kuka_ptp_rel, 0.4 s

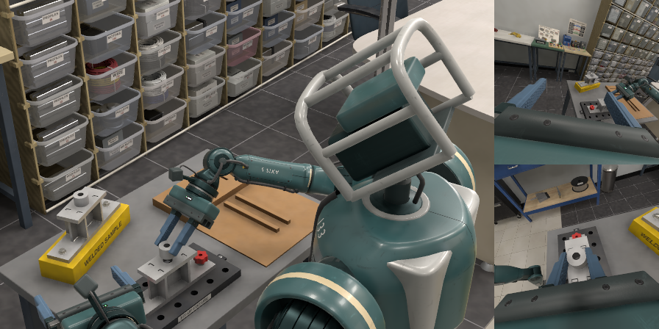R joints 46 32 -43 90 -92 68 -46, 526 -61 134, 13 77 -62, 99 -17 0, 33. L joints 8 34 43 139 -100 81 -5, 395 318 363, 87 -46 -18, -46 -89 3, 110. Torso joints 418. Base. Camera -261 916 1124, 44 -72 -54, -86 -52 0

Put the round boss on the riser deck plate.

R: PTP_REL {A1 -0.61, A2 -0.23, A3 -0.24, A4 -0.67, A5 -0.16, A6 -0.61, A7 -0.94}
R: GRIP(1.3)
